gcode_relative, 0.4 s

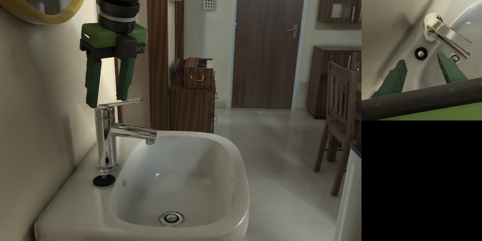R 166 -872 1162, -20 -23 -95, -76 65 0, 59. Camera 802 -677 1340, -94 -7 -33, -8 100 0

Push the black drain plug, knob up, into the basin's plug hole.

G91 G1 X-0.3 Y-0.1 Z-41.4 A0.6 B-0.5 C0.0 S59.0
